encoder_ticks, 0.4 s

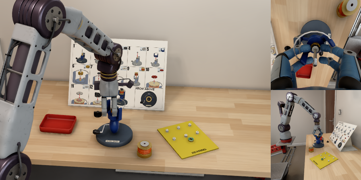R joints 28 24 108 1 48 143, 762 -238 113, 0 1 -100, -99 -15 0, 21, tips 19 -19 130, 18 18 131, -18 15 129, -18 -15 129. Torso joints 334. Camera -517 -414 952, 87 5 -50, 7 -100 1
2365,2318,3279,2056,2595,3673,21,19,-19,130,18,18,131,-18,15,129,-18,-15,129,334

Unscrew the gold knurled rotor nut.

2377,2309,3293,2054,2588,3210,4,18,-10,126,18,3,124,-18,4,125,-18,-3,125,334
